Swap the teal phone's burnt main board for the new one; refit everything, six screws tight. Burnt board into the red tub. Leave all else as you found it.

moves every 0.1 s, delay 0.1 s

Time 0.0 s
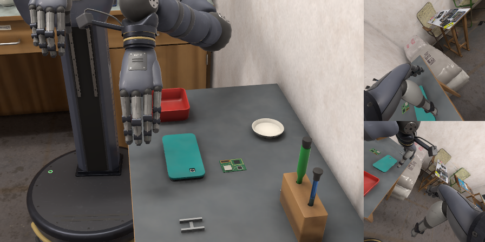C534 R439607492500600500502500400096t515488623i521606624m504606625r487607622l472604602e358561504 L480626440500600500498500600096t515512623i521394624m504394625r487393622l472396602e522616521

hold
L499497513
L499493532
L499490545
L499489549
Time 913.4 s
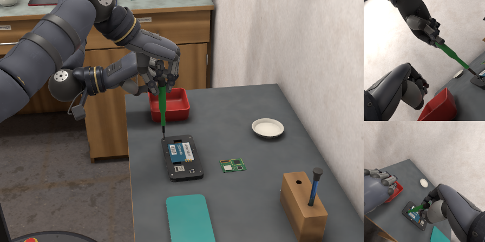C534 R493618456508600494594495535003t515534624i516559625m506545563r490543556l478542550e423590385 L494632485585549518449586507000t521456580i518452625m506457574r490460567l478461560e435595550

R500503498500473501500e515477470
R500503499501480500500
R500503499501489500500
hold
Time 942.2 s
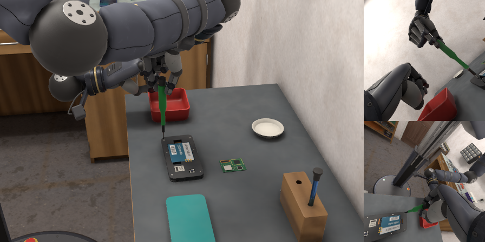C534 R493618457499600509406496534003t516534624i516559625m506545563r490543556l478542550e468561387 L494632485585549518449586507000t521456580i518452625m506457574r490460567l478461560e435595550

R500503500500466501500e515491527
R500503500499473500500
R500503500499480500500t501518494e509491514
R500503499500489500500
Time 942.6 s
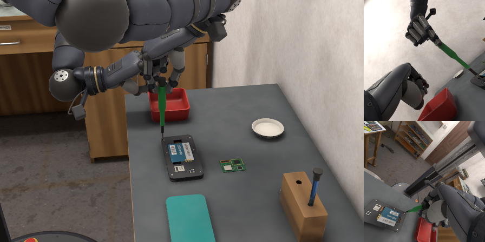C534 R493618457495600508400496492003t516534624i516559625m506545563r490543556l478542550e474557397 L494632485585549518449586507000t521456580i518452625m506457574r490460567l478461560e435595550

R500502499500496500500
hold
hold
R500501500
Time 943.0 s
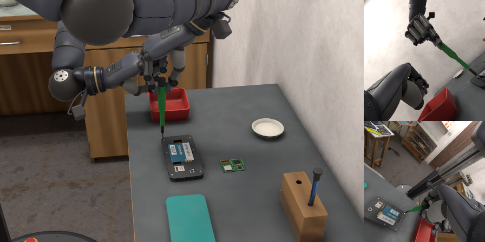C534 R493618456495600508401496485003t516534624i516559625m506545563r490543556l478542550e475556399 L494632485585549518449586507000t521456580i518452625m506457574r490460567l478461560e435595550

R500500500
R500498500e503495499
R500496500500502500500e504491497
R501496499500511501500e501492491
R501498499500524502500e495499483
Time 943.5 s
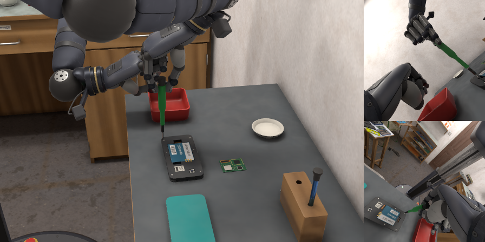C534 R493617456495600507401496486003t516534624i516559625m506545563r490543556l478542550e476554398 L494632485585549518449586507000t521456580i518452625m506457574r490460567l478461560e435595551

R500500499500539501500
R499500499500550500500
R499500498500555500500
R499500498500556500500
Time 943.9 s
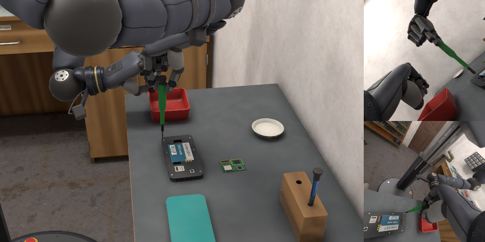C534 R493616456498600509408494538003t516534624i516559625m506545563r490543556l478542550e471556387 L494632485585549518449586507000t521456580i518452625m506457574r490460567l478461560e435595551

R499500500501556500500
R499499501501556499500
R499500501500554499500
R498500501500551499500e464514479
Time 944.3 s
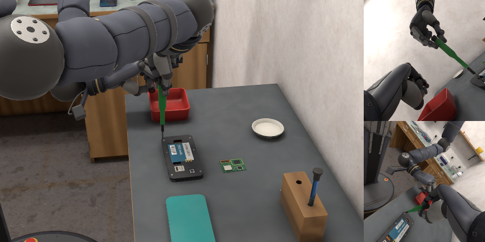C534 R494617456506600507475495597003t516534624i516559625m506545563r490543556l478542550e452559366 L494632485585549518449586507000t521456580i518452625m506457574r490460567l478461560e435595551

R498499502501548499500e457532493
R499499501501547499500e458537503
R499500501500548499500
R500500502500551499500
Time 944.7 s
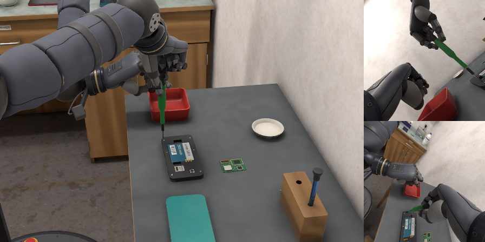C534 R493617456508600502536495593003t516534624i516559625m506545563r490543556l478542550e440569365 L494632485585549518449586507000t521456580i518452625m506457574r490460567l478461560e435595551

R501499502500554499500
R501499501499556499500
R501499501499557499500
R501499501499557499500
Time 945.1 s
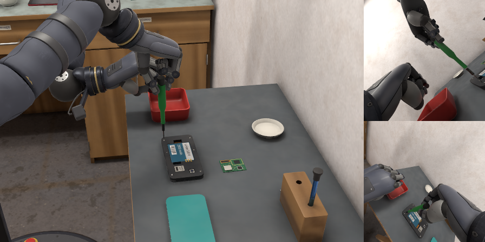C534 R493617456508600496591495542003t516534624i516559625m506545563r490543556l478542550e428586379 L494632485585549518449586507000t521456580i518452625m506457574r490460567l478461560e435595550

R500499501498554500500
R500499501498544500500e500514556
R500500501499530500500
R500500500499515500500t500518493
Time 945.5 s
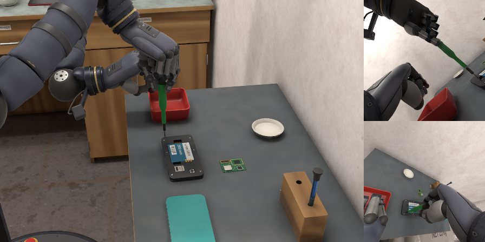C534 R493616456503600492595495468003t516534624i516559625m506545563r490543556l478542550e424597405 L494632485585549518449586507000t521456580i518452625m506457574r490460567l478461560e435595550

R499501499499505500500
hold
R500501500
hold
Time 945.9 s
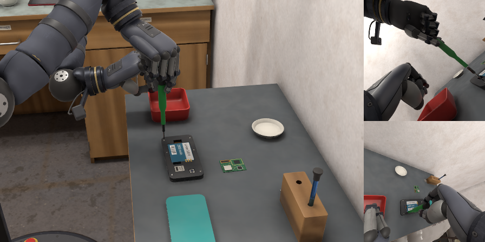C534 R493617456502600491589494455003t515534624i516559625m506545563r490543556l478542550e424597410 L494632485585549518449586507000t521456580i518452625m506457574r490460567l478461560e435595550

hold
hold
hold
hold
Rt503518494
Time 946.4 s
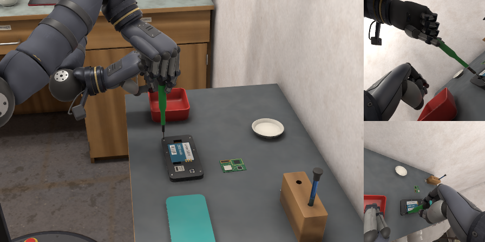C534 R493617456502600490589494456002t514534624i516559625m506545563r490543556l478542550e425597410 L494632485585549518449586507000t521456580i518452625m506457574r490460567l478461560e435595551

hold
hold
hold
hold
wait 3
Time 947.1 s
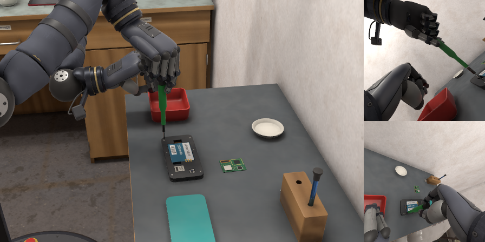C534 R493617456502600490589494456003t515534624i516559625m506545563r490543556l478542550e425597410 L494632485585549518449586507000t521456580i518452625m506457574r490460567l478461560e435595551

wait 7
R499500501
R499501501
R499502501
R500502500
hold
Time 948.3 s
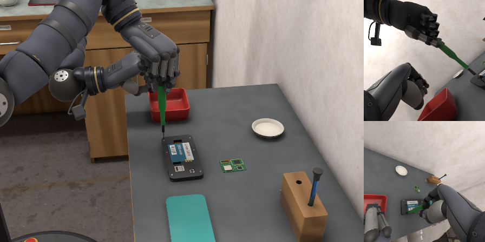C534 R493617456502600490589494456003t515534624i516559625m506545563r490543556l478542550e424597410 L494632485585549518449586507000t521456580i518452625m506457574r490460567l478461560e435595550

hold
R500501500
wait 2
R500499500
R500497500
hold
R500500500
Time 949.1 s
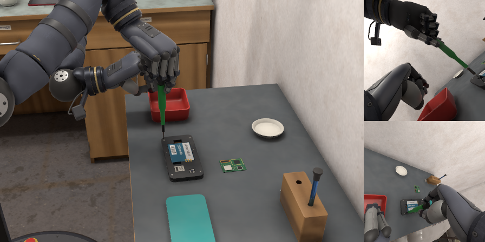C534 R493617456502600490589494456003t515534624i516559625m506545563r490543556l478542550e425597411 L494632485585549518449586507000t521456580i518452625m506457574r490460567l478461560e435595550

R500502500t503518494i503482493
R500502500
R500502500
hold
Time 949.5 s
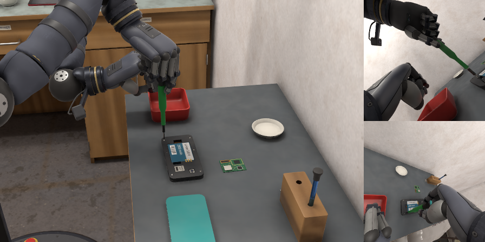C534 R493617456502600490589494456003t515534624i516559625m506545563r490543556l478542550e424597410 L494632485585549518449586507000t521456580i518452625m506457574r490460567l478461560e435595550

hold
R500499499
R500497499
R500498500
R500500500
R499502500
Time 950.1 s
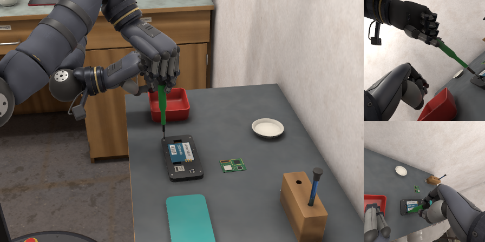C534 R493617456502600490589494456003t515534624i516559625m506545563r490543556l478542550e424597410 L494632485585549518449586507000t521456580i518452625m506457574r490460567l478461560e435595551

R499502500
R500502500
hold
hold
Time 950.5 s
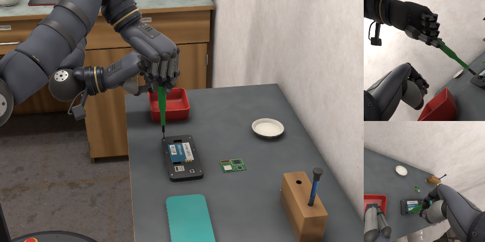C534 R493617456502600490589494456003t515534624i516559625m506545563r490543556l478542550e424597410 L494632485585549518449586507000t521456580i518452625m506457574r490460567l478461560e435595551

R500502500
hold
R499503500
R499503500500499500500
R499503499500494501500
R499503499500487501500
R500503498500478500500e500495470
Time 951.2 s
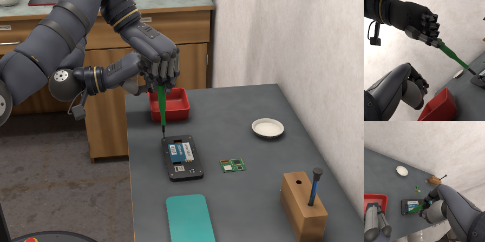C534 R493618456502600491591494459003t515534624i516559625m506545563r490543556l478542550e424597409 L494632485585549518449586507000t521456580i518452625m506457574r490460567l478461560e435595550

R500503498500471500500
R499503498500469500500
R499503498500468501500
R500503499500468501500e506482459
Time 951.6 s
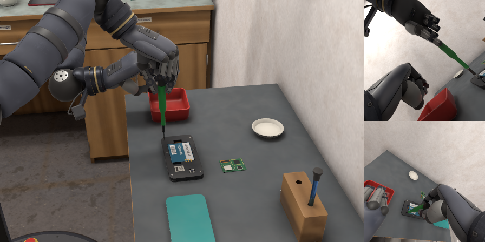C534 R493618456506599492600494501003t515534624i516559625m506545563r490543556l478542550e424593391 L494632485585549518449586507000t521456580i518452625m506457574r490460567l478461560e435595551

R500503499500469500500
R500503499500475500500
R500503499500482501500
R499503499501490501500
